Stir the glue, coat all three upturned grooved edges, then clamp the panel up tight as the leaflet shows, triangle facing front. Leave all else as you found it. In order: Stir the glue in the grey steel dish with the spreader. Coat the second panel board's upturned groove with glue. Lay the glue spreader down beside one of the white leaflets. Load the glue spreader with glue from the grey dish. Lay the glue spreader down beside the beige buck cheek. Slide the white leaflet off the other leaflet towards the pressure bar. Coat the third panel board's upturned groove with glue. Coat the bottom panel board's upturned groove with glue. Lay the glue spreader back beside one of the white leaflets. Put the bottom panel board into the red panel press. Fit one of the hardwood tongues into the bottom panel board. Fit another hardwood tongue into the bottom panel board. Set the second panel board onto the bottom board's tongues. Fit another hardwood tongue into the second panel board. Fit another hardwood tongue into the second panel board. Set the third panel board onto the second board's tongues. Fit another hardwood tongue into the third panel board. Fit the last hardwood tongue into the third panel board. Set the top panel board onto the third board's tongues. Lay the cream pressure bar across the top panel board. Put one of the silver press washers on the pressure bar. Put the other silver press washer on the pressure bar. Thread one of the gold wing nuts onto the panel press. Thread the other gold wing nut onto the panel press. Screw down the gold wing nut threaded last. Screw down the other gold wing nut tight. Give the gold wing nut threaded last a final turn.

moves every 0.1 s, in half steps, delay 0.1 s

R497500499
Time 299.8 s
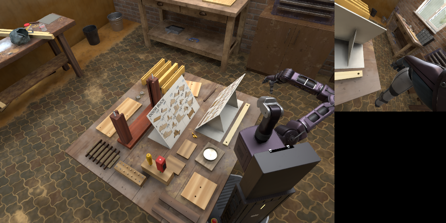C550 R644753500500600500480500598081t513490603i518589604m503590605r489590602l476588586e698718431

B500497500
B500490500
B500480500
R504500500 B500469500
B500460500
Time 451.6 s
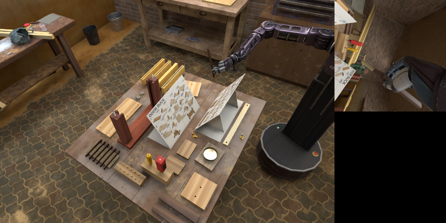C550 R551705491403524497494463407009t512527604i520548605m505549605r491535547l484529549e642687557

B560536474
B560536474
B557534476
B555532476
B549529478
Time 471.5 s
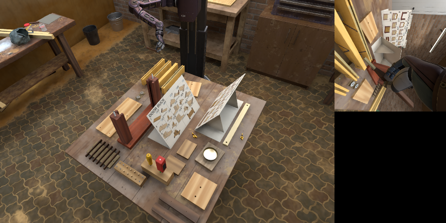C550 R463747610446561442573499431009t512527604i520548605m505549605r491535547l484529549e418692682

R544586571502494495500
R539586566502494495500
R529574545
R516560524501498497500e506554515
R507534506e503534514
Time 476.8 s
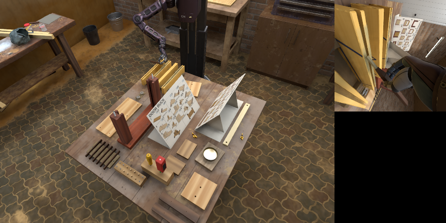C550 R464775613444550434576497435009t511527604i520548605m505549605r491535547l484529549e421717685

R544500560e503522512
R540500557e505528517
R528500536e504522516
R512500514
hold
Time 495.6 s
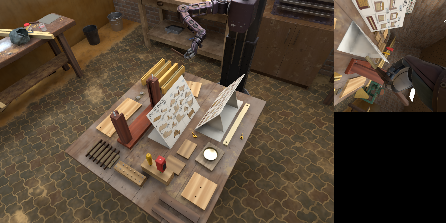C550 R516731564413545479522497402009t511527605i520549605m505549605r491535547l484529549e514693653

B505577478
B505577478
B505578478
B505576479
B505577479
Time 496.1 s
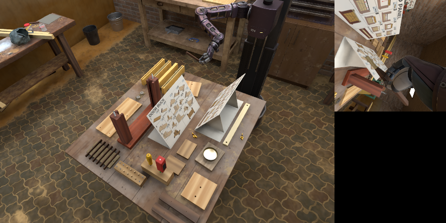C550 R542731549412545486514497401009t511527605i520549605m505549605r491535547l484529549e547693638

B504574479
B504573479
B504573480
B505571480
B505569480
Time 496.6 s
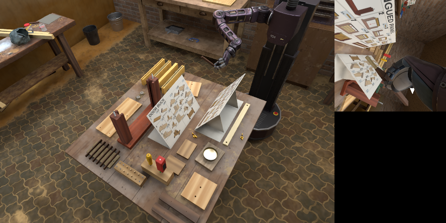C550 R567731531411545494506497400009t511527605i520549605m505549605r491535547l484529549e583693618

B504568481
B504565482
B504562483
B503559483
B503557484
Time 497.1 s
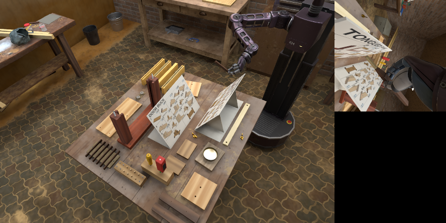C550 R586731515411545500499497400009t511527605i520549605m505549605r491535547l484529549e608693601

B503554485
B503550486
B503547487
B503544488
B502540489
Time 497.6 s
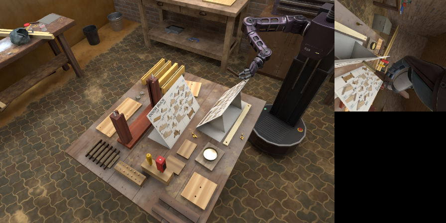C550 R599731503411545504494497400009t509527604i520547605m505550605r491535547l484529549e623693589

B501535490
B501531491
B502527492
B502523493
B501518495
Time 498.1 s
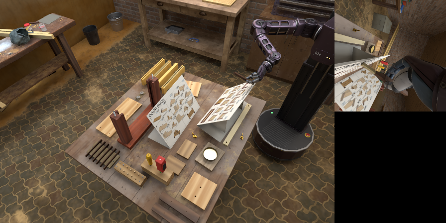C550 R607731495411545507491498400009t508527604i520547605m505550605r491535547l484529549e635693579

B500514496
B500510497
B500506498
hold
hold
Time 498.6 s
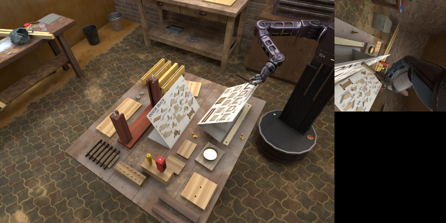C550 R610731492411545508490498401009t508527604i520547605m505550605r491535547l484529549e640693575

hold
B501501499
B506505498
B514510495
B521516492
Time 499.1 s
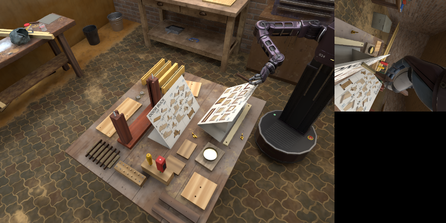C550 R610730490411545509489497401009t508527604i520547605m505550605r491535547l484529549e639693572

B529521490
B535526488
B541529486
B546533483
B551536482
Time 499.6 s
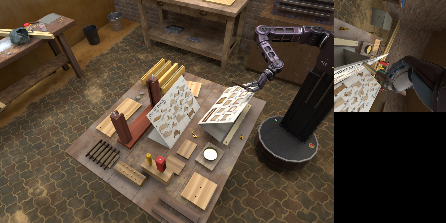C550 R600731474412545513484497401008t508527604i520546605m505550605r491535547l484529549e634693555

B554539481
B556541480
B558542479
B558541479
B557540480
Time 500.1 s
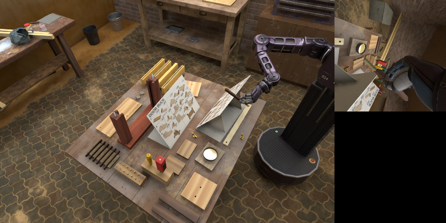C550 R587731452413545519478498403009t510527605i520548605m505550605r491535547l484529549e627693534

B555539481
B550536482
B546534483
B542531485
B537526487
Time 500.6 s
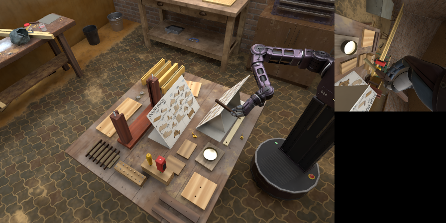C550 R571731432414545525471498404009t510527605i520548605m505550605r491535547l484529549e617693510

B530521490
B522516492
B515511494
B508506497
hold
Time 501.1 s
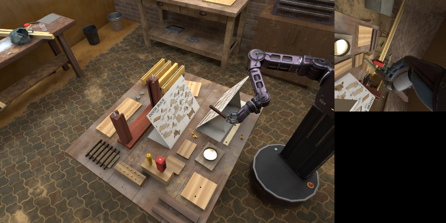C550 R563731422415545528468498405009t510527605i520548605m505550605r491535547l484529549e611693498

hold
hold
hold
hold
hold
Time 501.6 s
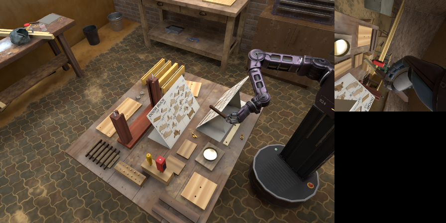C550 R563731422415545528468497405009t510527605i520548605m505550605r491535547l484529549e610693497

hold
R481532490
R458564480
R444584473
R441584472
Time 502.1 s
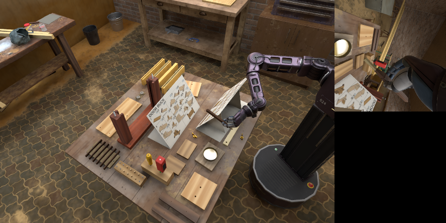C550 R558739420415545528468498405009t510527605i520548605m505550605r491535547l484529549e609696494

R444584473e490544448
R445582475e493540449
R446582474
R444584473
R444582473
